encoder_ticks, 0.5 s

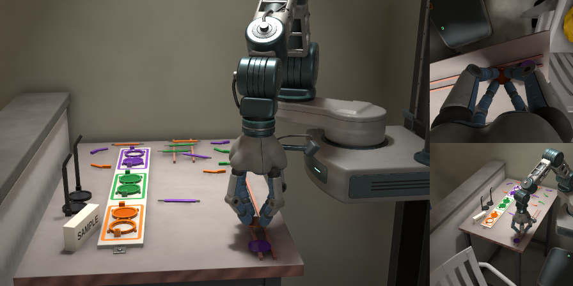R joints 41 -108 33 96 0 51 39, 348 274 43, 0 0 -100, 88 47 0, 22, tips 0 -19 157, 21 0 158, 0 22 157, -20 0 157. Torso joints 546. Base. Camera 540 1222 494, -11 -94 -31, -99 12 0
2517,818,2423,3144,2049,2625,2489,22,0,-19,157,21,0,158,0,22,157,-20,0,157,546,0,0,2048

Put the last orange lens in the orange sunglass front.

2479,1035,2511,2978,2049,2703,2302,7,0,-14,155,12,0,154,0,13,153,-10,0,153,545,0,0,2048
